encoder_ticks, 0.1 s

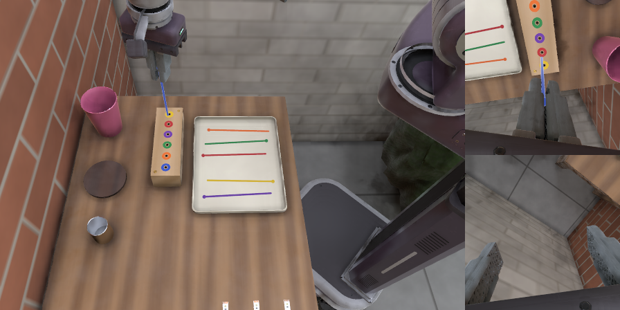R joints -30 23 32 86 0 39 30, 413 14 247, 0 0 -100, 0 100 0, 94. L joints 26 39 17 91 0 33 -90, 451 375 209, 1 0 -100, 90 43 1, 6. Torso joints 867. Camera 45 654 695, 33 -42 -85, -73 -68 5
1707,2307,2417,3030,2048,2487,2389,94,2339,2487,2239,3079,2049,2427,1021,6,867

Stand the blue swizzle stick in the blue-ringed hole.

1707,2306,2417,3031,2048,2486,2389,94,2416,2459,2254,3114,2046,2409,948,0,867
